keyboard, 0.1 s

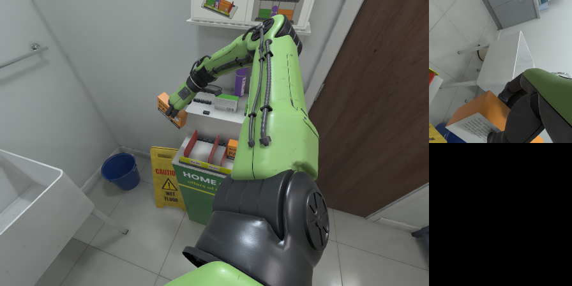R -159 462 598, -41 80 43, -63 8 -77, 34, tips 15 22 124, 24 71 125, 6 71 125, -10 43 56. Base. Head -62 48. Camera 1522, 0 74 67, 100 0 0

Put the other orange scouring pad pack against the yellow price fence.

> d1 f3 s14 k2 q5 l3 x14
